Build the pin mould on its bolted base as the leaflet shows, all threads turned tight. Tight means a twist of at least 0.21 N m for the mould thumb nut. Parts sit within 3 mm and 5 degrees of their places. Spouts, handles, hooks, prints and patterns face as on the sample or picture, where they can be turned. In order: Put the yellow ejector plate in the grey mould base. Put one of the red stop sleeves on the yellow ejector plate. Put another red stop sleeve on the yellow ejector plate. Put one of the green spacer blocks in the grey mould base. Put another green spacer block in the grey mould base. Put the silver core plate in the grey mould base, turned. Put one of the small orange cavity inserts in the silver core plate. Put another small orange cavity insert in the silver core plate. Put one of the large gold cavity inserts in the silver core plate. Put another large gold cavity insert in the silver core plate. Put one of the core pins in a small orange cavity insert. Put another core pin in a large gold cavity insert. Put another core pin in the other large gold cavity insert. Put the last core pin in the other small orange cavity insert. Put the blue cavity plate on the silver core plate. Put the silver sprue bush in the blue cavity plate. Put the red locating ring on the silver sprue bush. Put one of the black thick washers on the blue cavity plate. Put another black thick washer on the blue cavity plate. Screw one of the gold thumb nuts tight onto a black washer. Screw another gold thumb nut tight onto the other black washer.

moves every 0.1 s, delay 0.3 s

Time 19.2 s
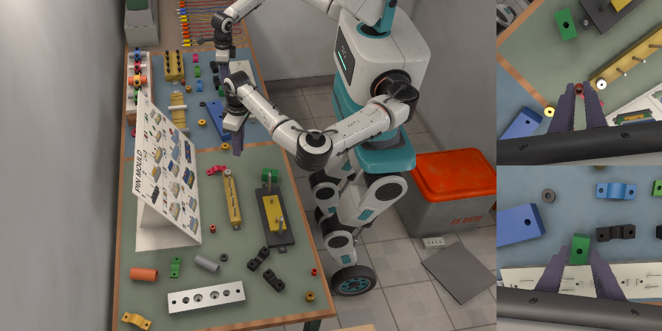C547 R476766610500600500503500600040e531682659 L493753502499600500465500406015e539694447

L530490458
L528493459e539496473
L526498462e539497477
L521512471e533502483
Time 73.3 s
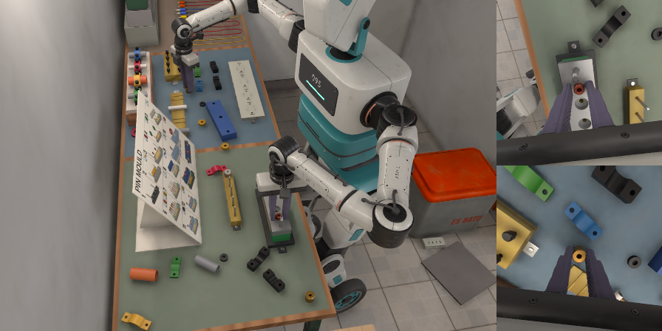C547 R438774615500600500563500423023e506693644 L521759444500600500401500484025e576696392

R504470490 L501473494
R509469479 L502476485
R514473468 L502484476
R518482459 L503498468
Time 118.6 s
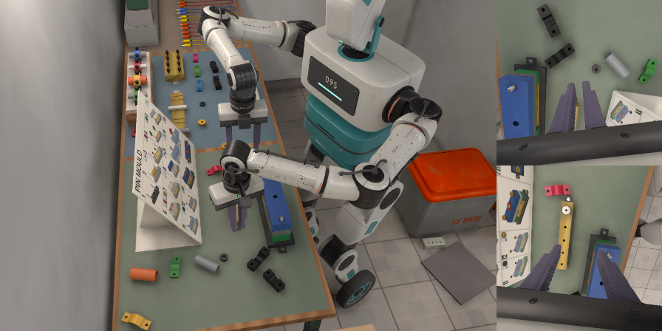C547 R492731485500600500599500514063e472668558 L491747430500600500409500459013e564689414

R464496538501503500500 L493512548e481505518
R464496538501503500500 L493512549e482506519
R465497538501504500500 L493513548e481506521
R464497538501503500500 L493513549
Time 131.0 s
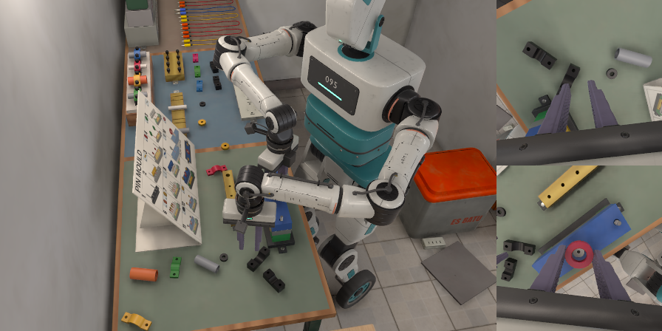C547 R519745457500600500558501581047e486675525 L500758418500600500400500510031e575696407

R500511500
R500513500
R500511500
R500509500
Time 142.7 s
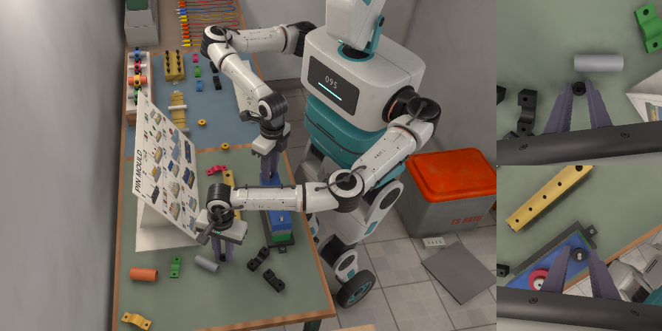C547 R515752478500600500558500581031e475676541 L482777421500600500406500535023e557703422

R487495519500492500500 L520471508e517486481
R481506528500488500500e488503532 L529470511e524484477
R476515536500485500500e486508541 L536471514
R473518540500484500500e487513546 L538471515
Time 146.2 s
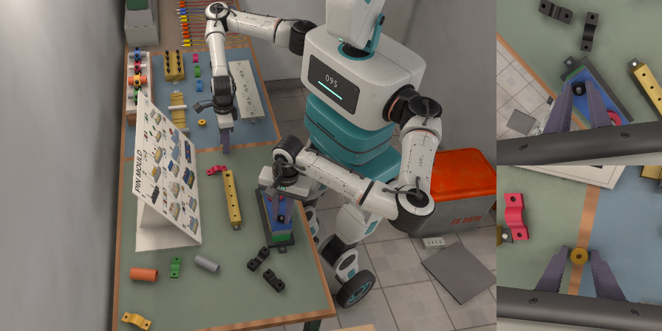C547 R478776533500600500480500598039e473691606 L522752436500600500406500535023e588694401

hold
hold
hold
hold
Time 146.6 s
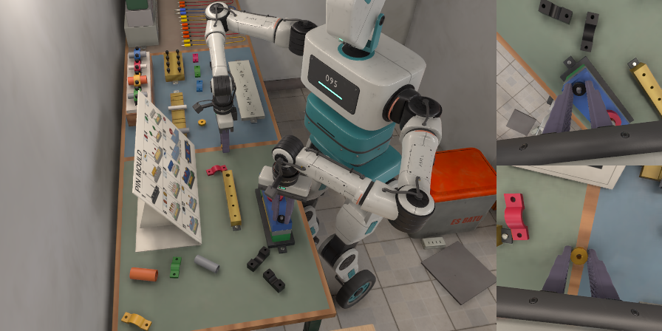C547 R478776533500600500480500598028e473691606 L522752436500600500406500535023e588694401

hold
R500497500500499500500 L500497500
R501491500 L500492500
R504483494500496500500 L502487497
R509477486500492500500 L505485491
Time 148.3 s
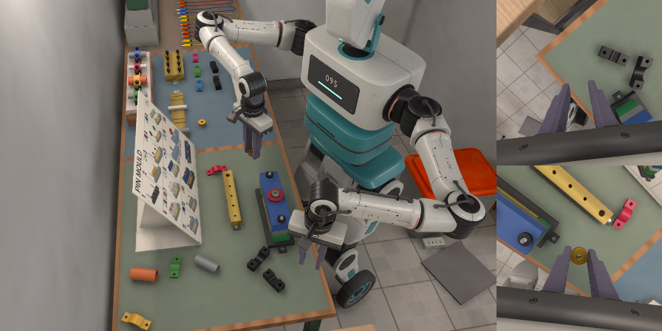C547 R504748496500600501435500576028e468676562 L540753399500600501406499535032e616694397

R512506481499493500500 L511505478
R506509491500495500500 L506503486
R502508498 L503501493
hold
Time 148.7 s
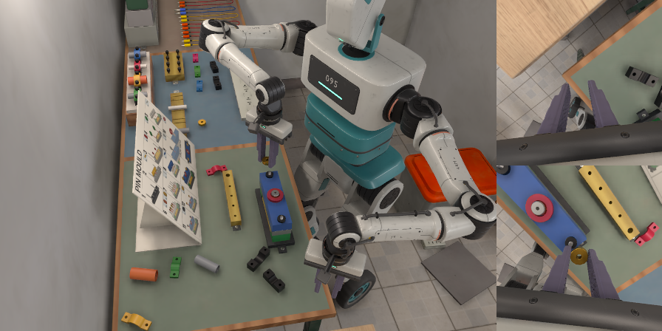C547 R514742481500600500421499562028e474674544 L549757383500600501406499535032e623695397

R499501500499500500500
L500500500
hold
R500501500
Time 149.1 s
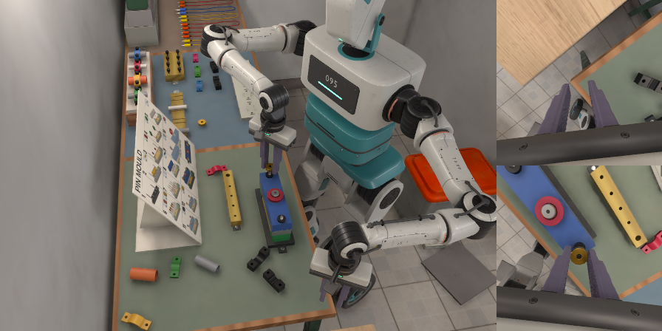C547 R516745478500600501419499558028e475675541 L551758379500600500406500535032e624695398

R500505499
R500507498
R500507499
R500506500
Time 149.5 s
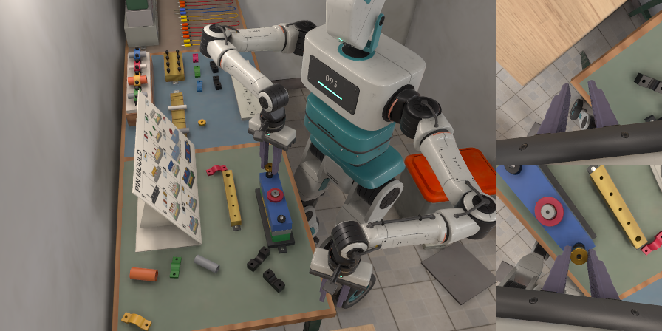C547 R515746478500600500419500558028e475676541 L551758379500600500406500535032e624695398

hold
hold
hold
R500502500500522499500
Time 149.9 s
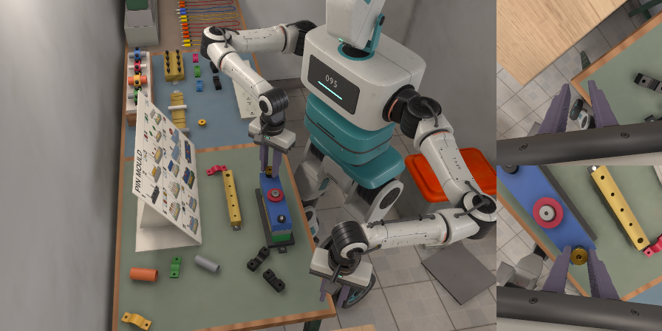C547 R515748478500600499419500558028e475677541 L551758379500600500406500535032e624695398

R500502500500544499500
R500502500500552500500e502491500
R500502500500552500500
R500502499500552499500
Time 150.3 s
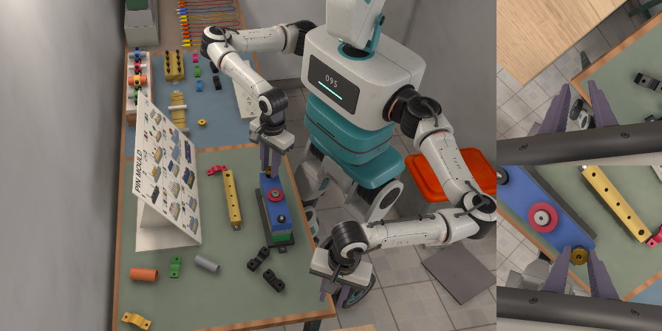C547 R515748478500600500434500575028e475677541 L551758379500600500406500535032e624695398

R500502499500553499500
R500502499500553500500
R500502499500553500500e503490500
R500502498500553500500
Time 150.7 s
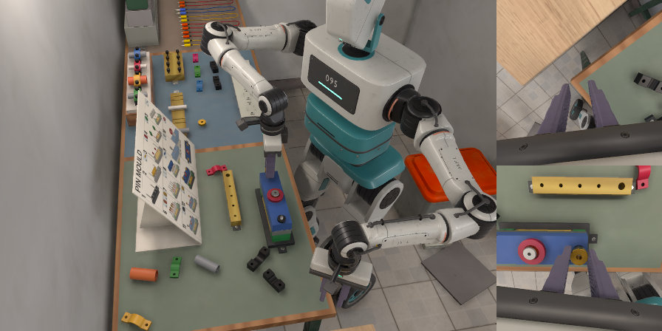C547 R515748478500600500507500600028e475673541 L551758379500600500406500535032e624695398

R500501498500553500500
R500501498499552500500
R500501498499552500500
R500501498500553500500
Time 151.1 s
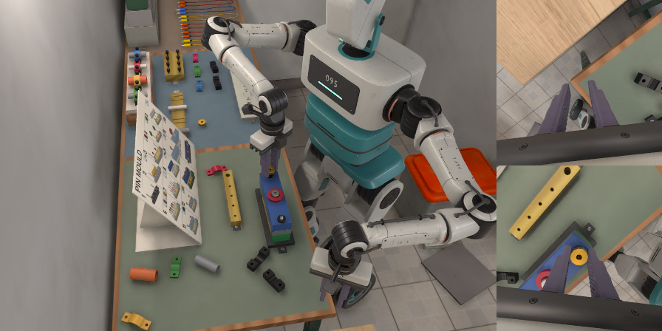C547 R515748478500600500577500564028e477670541 L551758379500600500406500535032e624695398

R499501498500553500500e505488499
R499501498499553500500
R499501498499553501500
R499501498500553500500
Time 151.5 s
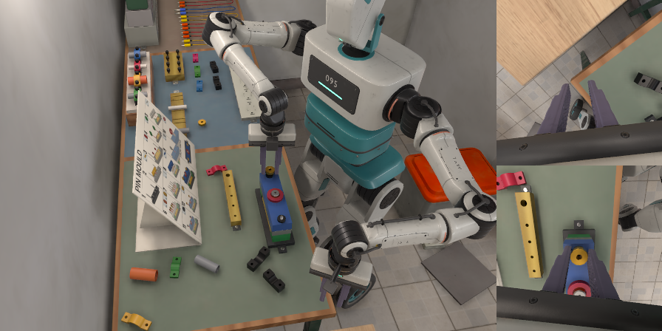C547 R516748478500600501600500490028e478666541 L551758379500600500406500535032e624695398

R498501498500553500500
R498501498500552501500e508485498
R498501498500552501500
R498500498500553501500
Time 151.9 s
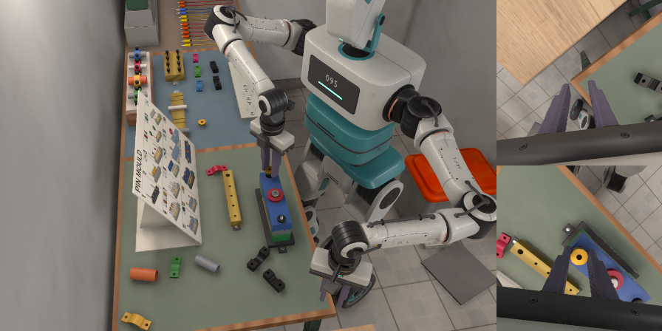C547 R516748478501600500562500422028e480661541 L551758379500600500406500535032e624695398

R498500499500553501500
R498500499500553501500
R498500499500549501500
R498500499500531500500
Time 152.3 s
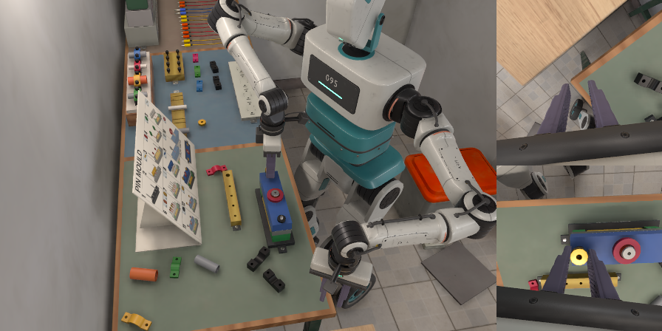C547 R516748478501600500487500401028e483655541 L551758379500600500406500535032e624695398

hold
hold
hold
R498500500500501501510
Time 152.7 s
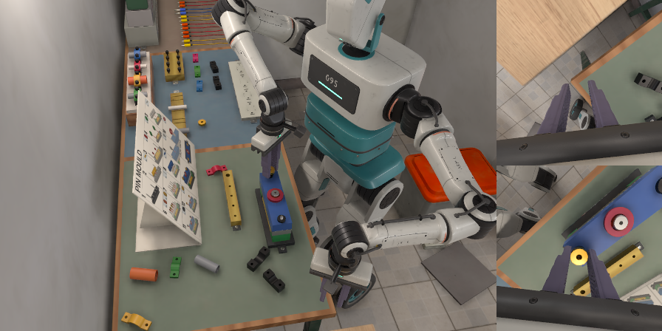C547 R516749478501600500436500423028e486651540 L551758379500600500406500535032e624695398

R498500500500501501508
hold
hold
hold
hold
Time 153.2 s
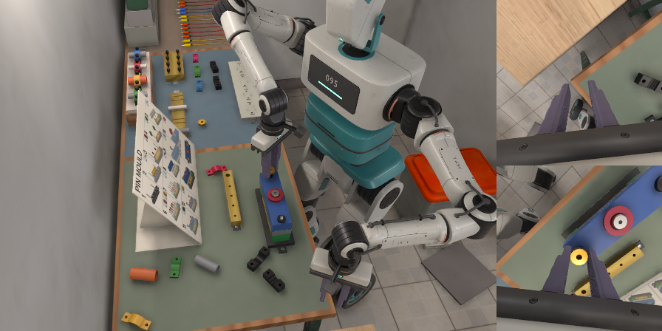C547 R516749478500600500435500424028e487650540 L551758379500600500406500535032e624695398

hold
hold
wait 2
R500500500500488500500
R500500500500466500500
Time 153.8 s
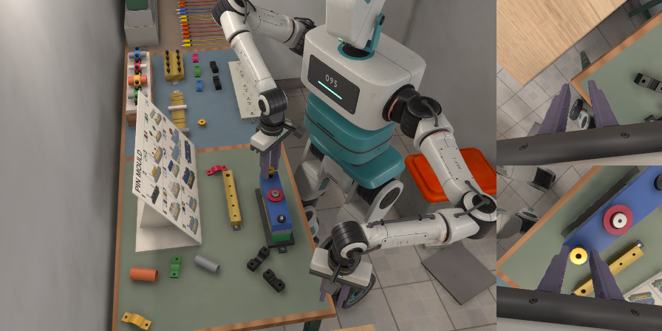C547 R515749478500600500435500424036e487650540 L551758379500600500406500535032e624695398

R500500500501452500500
R500500499500448500500
R500501500500448500500
R500501501500448500500e494511501
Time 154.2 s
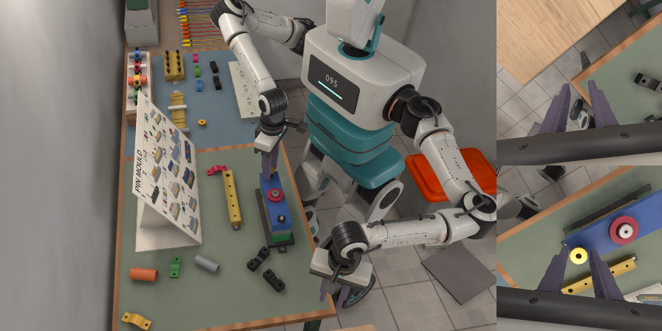C547 R515748478500600500465500406036e485652540 L551758379500600500406500535032e624695398

R500500500500448500500
R500499499500448500500
R500500500500448500500
R500500500500448500500
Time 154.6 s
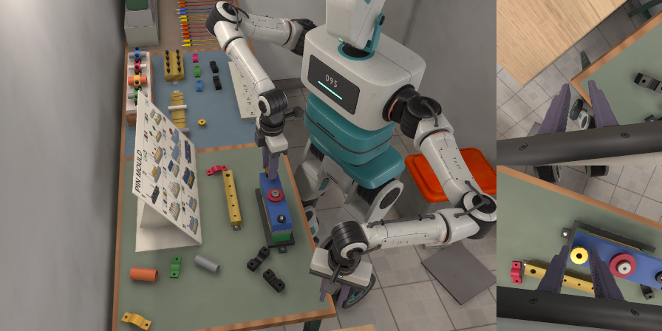C547 R515749478500600500552500414036e481659541 L551758379500600500406500535032e624695398

R500500500500448500500
R500501500500448500500e496508501
R500501500500447500500
R500500500500447500500
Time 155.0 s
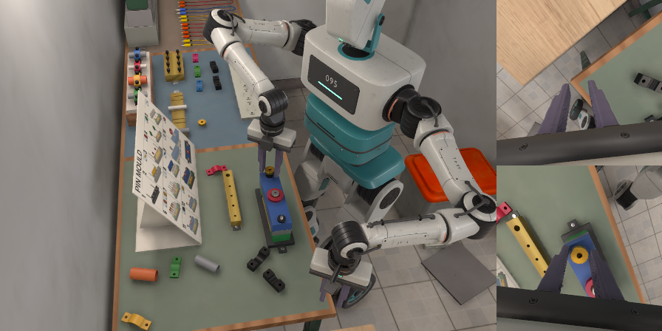C547 R515748478500600500597500478036e478665541 L551758379500600500406500535032e624695398

R500500500500448500500
R500500500500448500500
R501500500500448500500
R500500500500448500500e498506500
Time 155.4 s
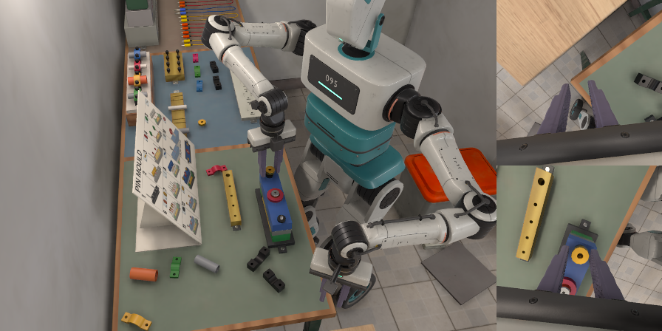C547 R515749478500600500589500547036e477668541 L551758379500600500406500535032e624695398

R500500500500448500500
R500500500500448500500
R500500500500447500500
R500500500500447500500
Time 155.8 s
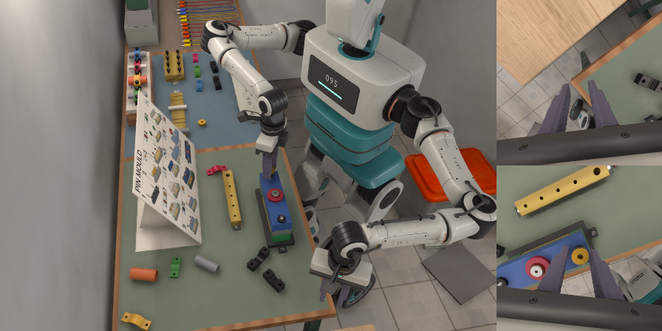C547 R515748478500600500528500596036e476672541 L551758379500600500406500535032e624695398

R500500500500448500500
R500500500500448500500e500503499
R500501500500448501500
R500500500500448501500
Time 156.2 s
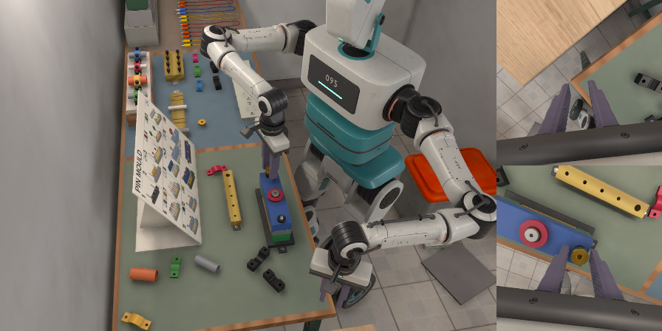C547 R515748478500600500441501581036e475677541 L551758379500600500406500535032e624695398

R500500500500460500500
R500500500500481500500
hold
hold
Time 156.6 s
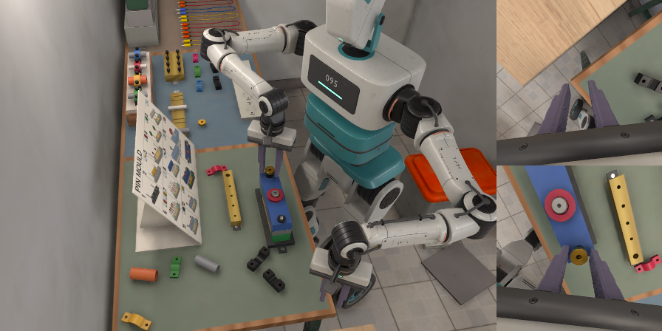C547 R515749478500600500404500527036e474678541 L551758379500600500406500535032e624695398

R500500500500500500464
hold
hold
hold
hold
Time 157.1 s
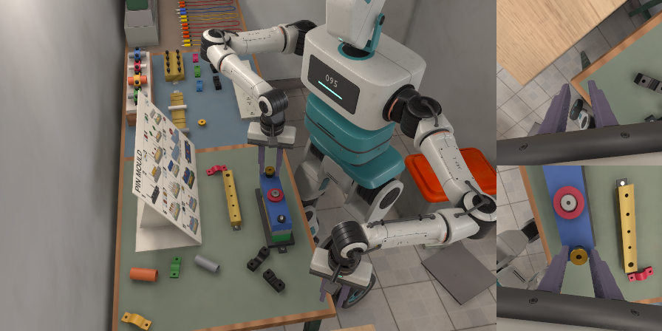C547 R515749478500600500401500517036e474679541 L551758379500600500406500535032e624695398

hold
R499500500500513500500
R499500500500535500500
R499500500500549500500
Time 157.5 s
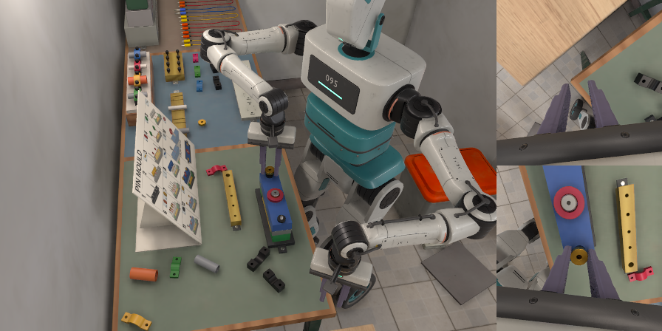C547 R515749478500600500401500517028e474679541 L551758379500600500406500535032e624695398

R500500500500553500500e502491500
R500500500500554500500
R500500500500554500500
R500500499500554499500
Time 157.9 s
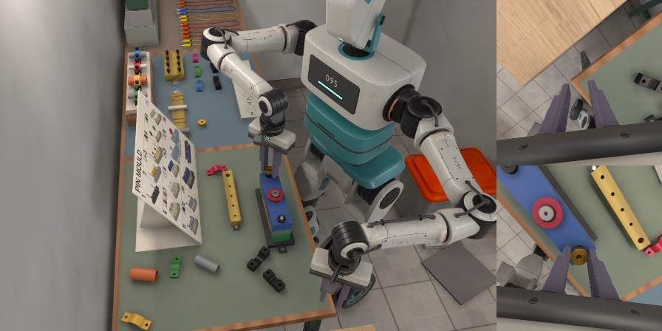C547 R515749478500600500425500567028e474678541 L551758379500600500406500535032e624695398

R500500499500554499500
R500500499500554500500e503490499
R500500499500554500500
R500500498500554500500
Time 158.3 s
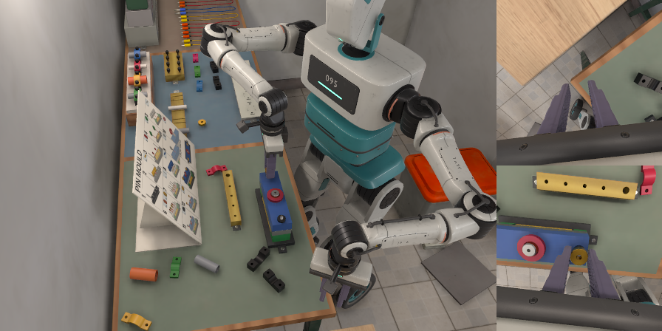C547 R515749478500600500499500600028e475675541 L551758379500600500406500535032e624695398

R500500498500554500500
R500500498500554500500
R500500498499554500500e504488500
R500500498499554500500
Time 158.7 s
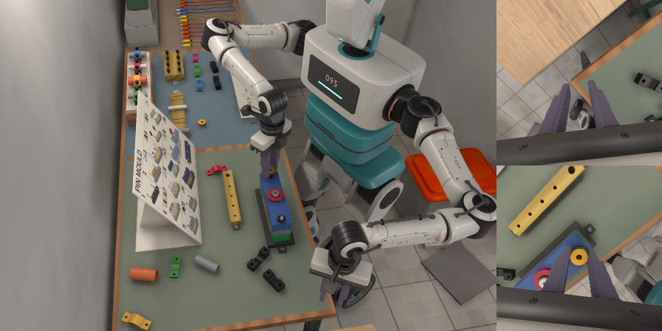C547 R515749478500600500573500568028e476671541 L551758379500600500406500535032e624695398

R499500498500554500500
R499500497500554501500
R499500497500554501500
R499500498499554501500e507485500
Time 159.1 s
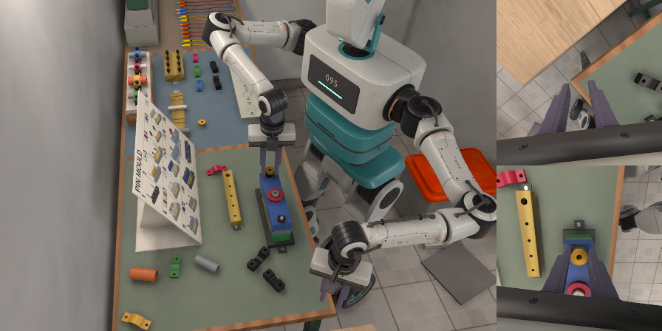C547 R516749478500600500600500492028e477666541 L551758379500600500406500535032e624695398

R498500498499554501500
R498500498500554501500
R498500498500554501500
R498500498500553501500
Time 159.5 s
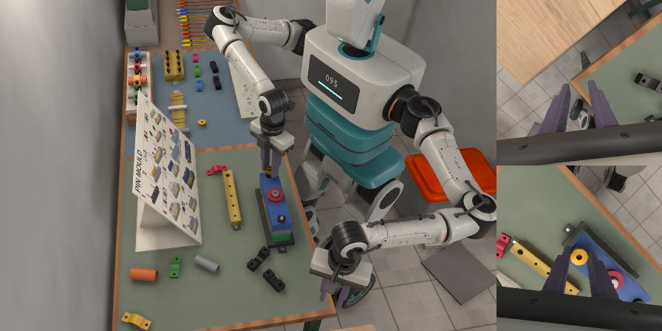C547 R516749478500600500562500421028e480662541 L551758379500600500406500535032e624695398

R498500499500554501500
R498500499500554501500e511483498
R498500499500554501500
R498500499500542501500
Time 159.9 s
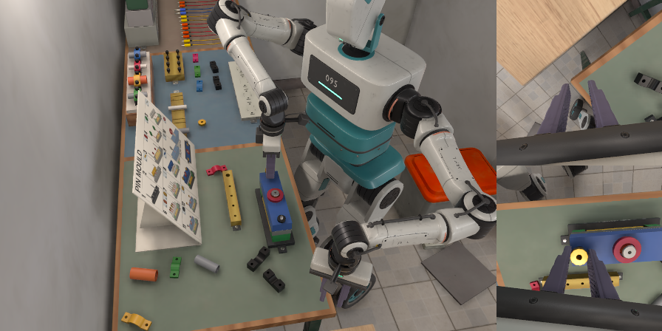C547 R516749478500600500484500401028e483656541 L551758379500600500406500535032e624695398

R498500500500519500500
R498500500500504500500
hold
hold
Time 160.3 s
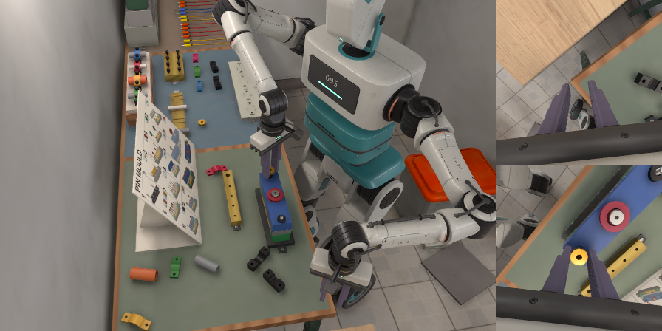C547 R516749478500600500425500433028e487650540 L551758379500600500406500535032e624695398

R500500500500500500500
hold
hold
hold
R500500500500499500510
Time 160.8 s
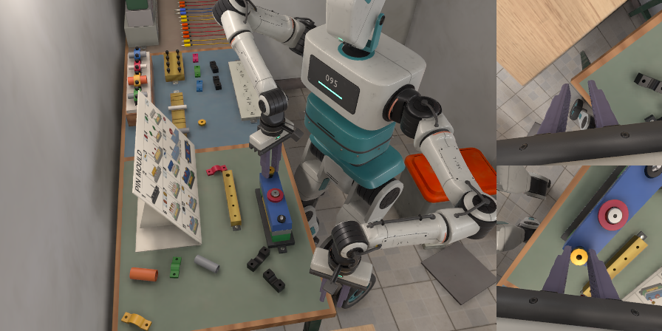C547 R516749478501600500424500435028e487650540 L551758379500600500406500535032e624695398

R500500500500500500508
R500500500500500500500
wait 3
R499500500500491500500
R499500500500470501500
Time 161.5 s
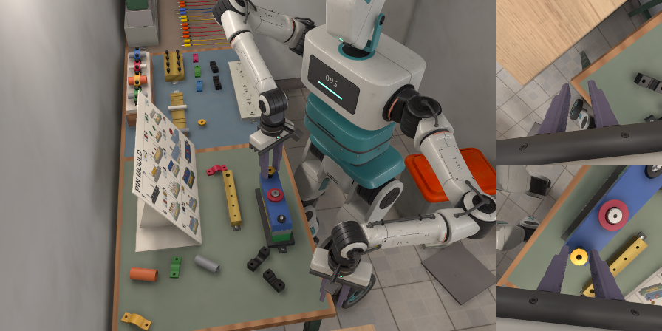C547 R516749478500600500425500434036e487650540 L551758379500600500406500535032e624695398

R499500500500454501500
R499500500500448500500
R500500500500447500500
R500500500500446500500
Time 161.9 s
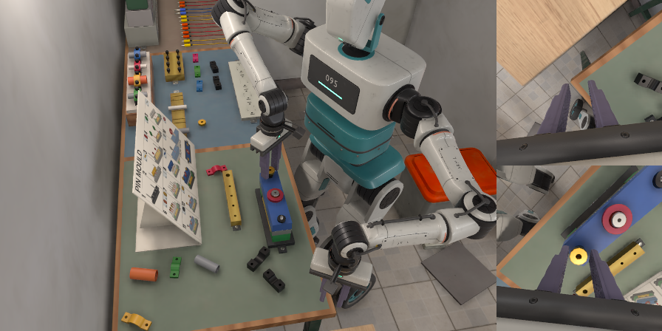C547 R515749478500600500440500420036e486651540 L551758379500600500406500535032e624695398

R500500500500446500500
R500500500500447500500
R500501500500447500500
R500500499500447500500e496509500
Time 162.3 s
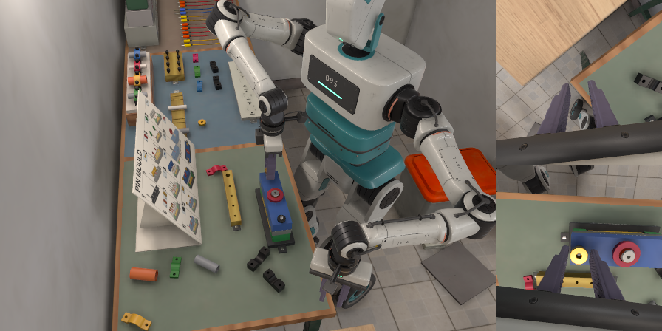C547 R515749478500600500517500401036e481658541 L551758379500600500406500535032e624695398

R500500500500447500500
R500500500500446500500
R500500500500446500500
R500500500500447500500
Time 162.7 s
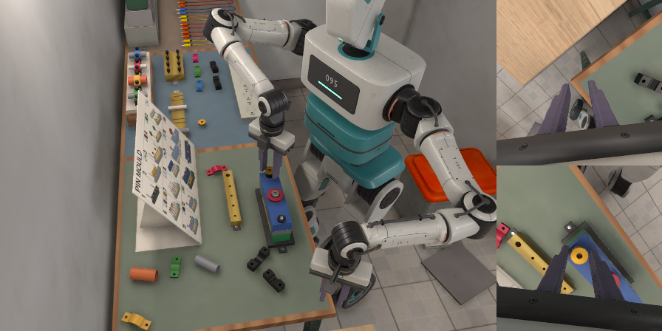C547 R515749478500600500584500445036e479663541 L551758379500600500406500535032e624695398

R500500500500447500500e497507501
R500501500500447500500
R500500500500446500500
R500500500500446500500
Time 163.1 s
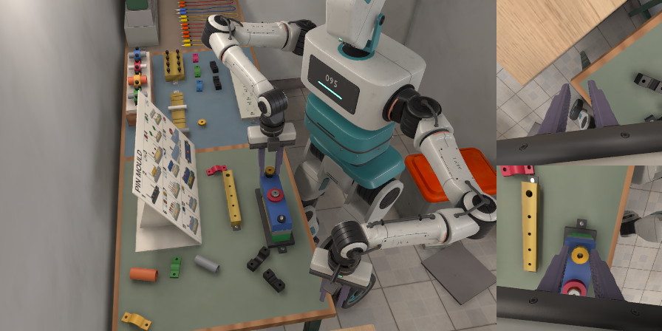C547 R515749478500600500597500524036e477669541 L551758379500600500406500535032e624695398

R500500500500447500500
R500500500500447500500e498505501
R500500500500447500500
R500500500500447500500
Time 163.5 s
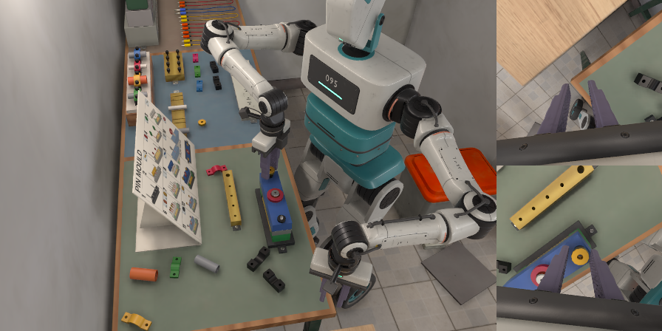C547 R515749478500600500548500588036e476672541 L551758379500600500406500535032e624695398

R500500500500446500500
R500500500500446500500
R500500500500447500500
R500500500500447500500e500503499
